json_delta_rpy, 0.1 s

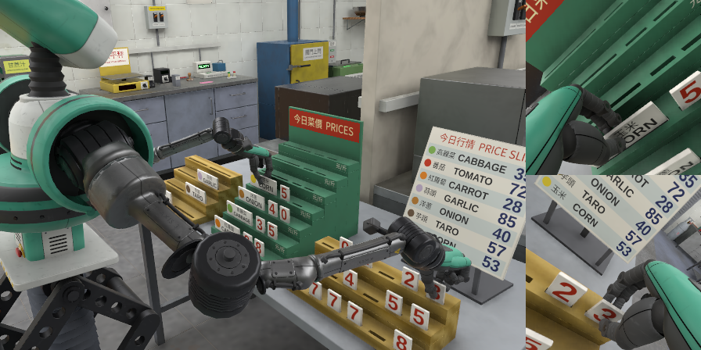R 554 -561 126, 20 0 -98, 98 -2 20, 17, tips 15 31 125, 24 63 125, 6 63 125, -10 41 66, -21 39 60. L 622 80 166, 13 0 -99, -99 8 -13, 2, tips 15 -39 125, 24 -56 126, 6 -55 126, -10 -43 56, -22 -42 51. Base. Camera -191 -930 662, 59 73 -35, 77 -64 -3

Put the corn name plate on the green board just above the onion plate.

{"right": {"grip": 0.08}, "left": {"position": {"x": 0.2, "y": 0.0, "z": -0.9}, "grip": 0.01, "thumb": {"thumb_x": 0.0, "thumb_y": 4.2, "thumb_z": 1.0}, "index": {"index_x": 0.0, "index_y": -2.9, "index_z": 1.0}, "middle": {"middle_x": 0.1, "middle_y": -3.0, "middle_z": 1.0}}}
